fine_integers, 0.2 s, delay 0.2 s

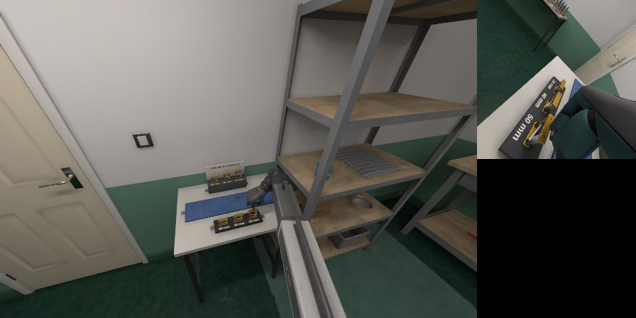R 645 150 91, 9 3 -100, -35 94 0, 0, tips 21 44 80, 18 50 119, 6 37 87, -9 31 78, -19 32 71. Base. Camera 43 179 783, 84 8 -53, 9 -100 0
64465,14959,9119,-5447,29981,196,0,2141,4447,8021,1768,4987,11927,632,3686,8687,-865,3137,7820,-1945,3192,7134,0,0,0

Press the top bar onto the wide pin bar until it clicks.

64486,14873,7920,-5455,29979,131,0,2138,4449,8005,1748,4908,11915,643,3679,8696,-864,3131,7795,-1944,3269,7196,4,5,-1
